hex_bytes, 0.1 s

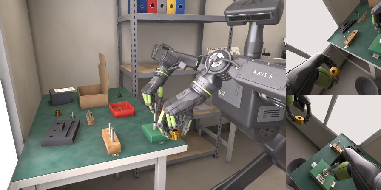R 49 300 769, 9 99 -12, -83 1 -56, 0, tips 15 36 125, 16 56 126, 6 45 65, -10 42 57, -22 41 52. L 93 273 522, 0 100 1, 100 0 0, 25, tips 15 -27 124, 24 -68 125, 6 -66 125, -11 -43 56, -22 -42 51. Base. Camera 417, 0 29 96, 100 0 0

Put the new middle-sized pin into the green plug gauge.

7FB80681C800800800FFF800800800800800800800800800800800800800800800800800800800800800E4A800800800800800800800800800800800800800800800800800800
